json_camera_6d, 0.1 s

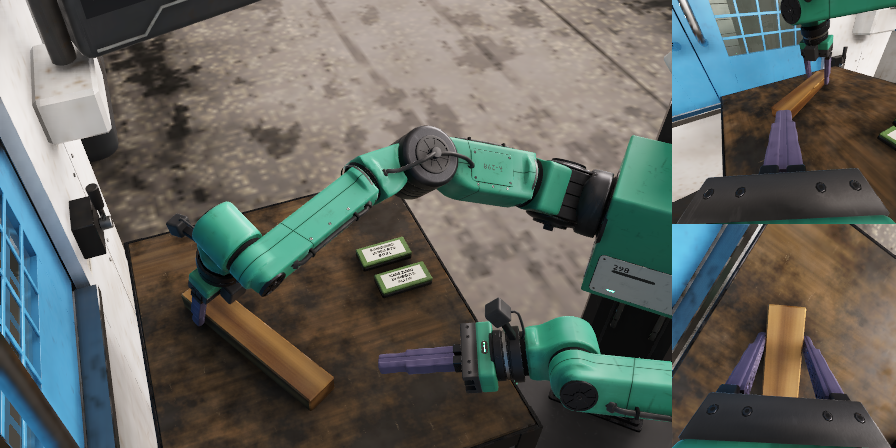R -188 127 1042, -21 49 84, 68 -54 49, 52. L 69 184 887, -96 13 26, 9 -72 69, 0. Camera 847, -4 -70 -72
{"right": {"position": [-0.188, 0.127, 1.042], "rotation": [-0.702, -0.678, 0.218, 0.679, -0.545, 0.492], "gripper": 0.052}, "left": {"position": [0.069, 0.184, 0.887], "rotation": [-0.278, -0.683, -0.676, 0.094, -0.719, 0.688], "gripper": 0.000}}

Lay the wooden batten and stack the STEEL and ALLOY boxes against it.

{"right": {"position": [-0.188, 0.128, 1.042], "rotation": [-0.702, -0.678, 0.220, 0.680, -0.544, 0.492], "gripper": 0.060}, "left": {"position": [0.069, 0.184, 0.887], "rotation": [-0.279, -0.682, -0.676, 0.093, -0.720, 0.688], "gripper": 0.000}}
